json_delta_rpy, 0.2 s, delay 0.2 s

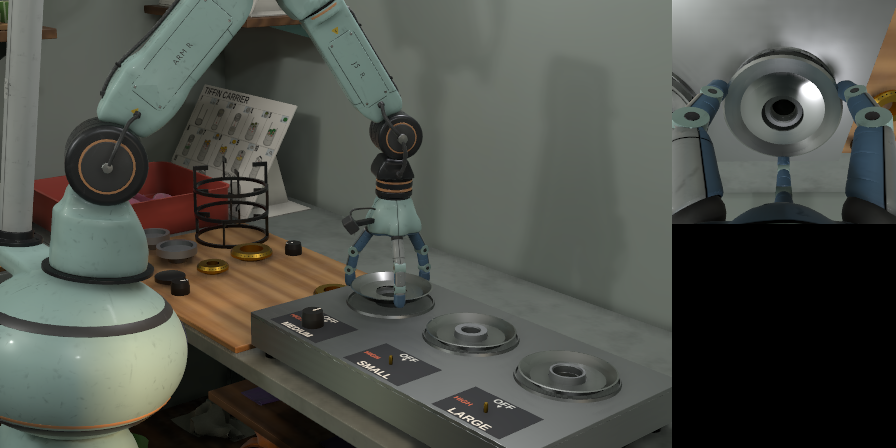R 388 -176 109, -1 0 -100, 51 86 -1, 129, tips 0 -75 148, 62 35 149, -63 36 149. Base. Camera -638 -1339 673, 59 75 -29, 79 -61 1

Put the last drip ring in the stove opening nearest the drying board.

{"arm": {"position": {"x": 0.5, "y": -0.1, "z": -7.1}, "grip": 0.81}}
